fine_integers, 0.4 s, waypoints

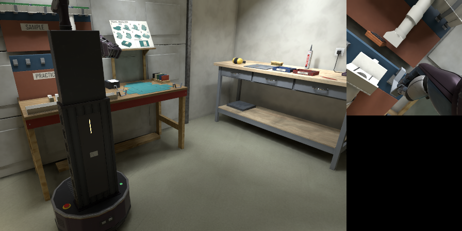R 697 -348 1116, 43 0 -90, 90 -12 43, 0, tips 13 34 104, 20 42 106, 6 44 105, -8 36 47, -18 35 43. Base. Camera -1380 335 1301, 74 -57 -36, -61 -80 1
69703,-34836,111617,20999,18680,4754,0,1310,3395,10380,2015,4240,10558,550,4448,10452,-811,3610,4668,-1826,3492,4261,0,0,0

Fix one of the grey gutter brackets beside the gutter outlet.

70358,-34765,111066,21360,18711,4340,0,2441,7911,6519,1031,1234,8457,247,2163,8676,-817,3624,4641,-1799,3494,4264,-3,25,1
